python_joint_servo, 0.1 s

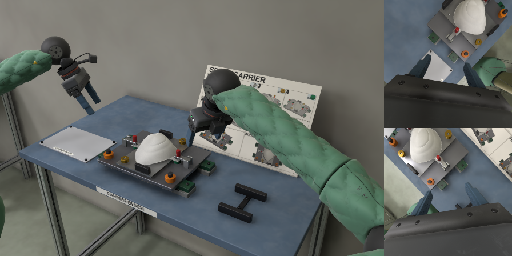R joints 101 32 -80 102 -82 78 11, 777 35 196, 21 38 -90, 88 -48 0, 80. L joints 98 71 -75 101 -73 87 -23, 753 460 196, 25 -36 -90, -82 -57 0, 80. Torso joints 469. Base. Camera 12 -466 726, 72 51 -48, 57 -82 -1
right.servo_j([1.762, 0.557, -1.394, 1.773, -1.438, 1.356, 0.189])
right.gripper.move(0.080)
left.servo_j([1.710, 1.243, -1.315, 1.763, -1.274, 1.513, -0.396])
left.gripper.move(0.080)
torso.move(0.469)
base.move(0.000, 0.000, 0.000)

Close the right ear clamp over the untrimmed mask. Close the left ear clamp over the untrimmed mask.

finish()
